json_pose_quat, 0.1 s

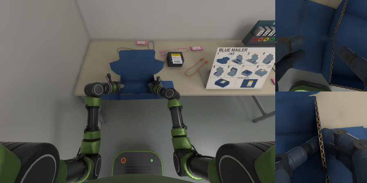R 640 -122 835, 82 5 -57, 5 -100 -2, 0, tips 0 -6 143, 12 7 146, -12 8 145. L 557 149 891, 54 2 -84, 19 -98 10, 45, tips 0 32 146, 12 -30 147, -12 -30 147. Base. Head 0 58. Camera 99 0 1577, 53 0 -85, 0 -100 0
{"right": {"position": [0.640, -0.122, 0.835], "rotation": [0.019, -0.884, -0.017, -0.466], "gripper": 0.000, "thumb": [0.000, -0.006, 0.143], "index": [0.012, 0.007, 0.146], "middle": [-0.012, 0.008, 0.145]}, "left": {"position": [0.557, 0.149, 0.891], "rotation": [0.022, 0.954, 0.105, 0.279], "gripper": 0.045, "thumb": [0.000, 0.032, 0.146], "index": [0.012, -0.030, 0.147], "middle": [-0.012, -0.030, 0.147]}, "base": [0.000, 0.000, 0.000], "head": [0.000, 1.013]}

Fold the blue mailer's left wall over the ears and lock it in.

{"right": {"position": [0.640, -0.121, 0.828], "rotation": [0.021, -0.878, -0.018, -0.478], "thumb": [0.000, 0.017, 0.129], "index": [0.012, -0.016, 0.134], "middle": [-0.012, -0.015, 0.132]}, "left": {"position": [0.539, 0.162, 0.894], "rotation": [0.036, 0.953, 0.150, 0.260], "gripper": 0.057, "thumb": [0.000, 0.037, 0.146], "index": [0.012, -0.035, 0.147], "middle": [-0.012, -0.035, 0.147]}}
